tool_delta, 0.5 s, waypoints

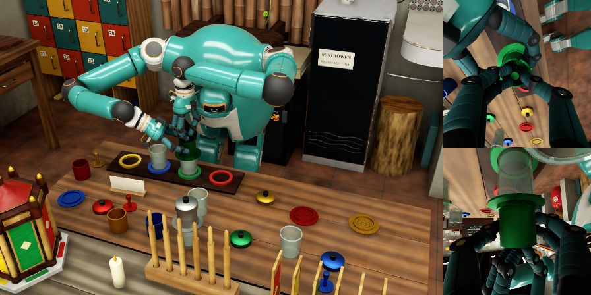R -134 837 1316, 84 54 -4, 5 0 100, 48, tips 0 -32 145, 12 33 146, -12 32 146. L -129 794 1320, -1 100 0, 67 1 74, 12, tips 0 14 144, 12 -16 146, -12 -13 146. Base. Camera 1723, -1 54 84, 100 2 0

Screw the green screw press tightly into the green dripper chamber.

R501500501500500500485t500531489i500476493m500475493 L503497500500500379499t500500500i500500500m500500500
